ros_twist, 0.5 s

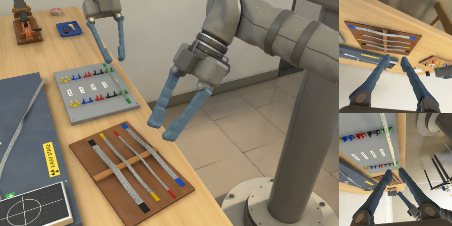R 589 -285 100, 7 58 -81, -99 11 0, 20. L 640 73 116, 61 6 -79, -9 100 0, 34. Camera 888 508 520, -41 -69 -59, -86 52 0

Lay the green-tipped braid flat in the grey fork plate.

right_twist: {linear: {x: -0.014, y: -0.046, z: 0.074}, angular: {x: 0.00, y: 0.00, z: 0.00}}
right_gripper: {position: 0.020}
left_twist: {linear: {x: 0.000, y: 0.000, z: 0.000}, angular: {x: 0.00, y: 0.00, z: 0.00}}
left_gripper: {position: 0.034}
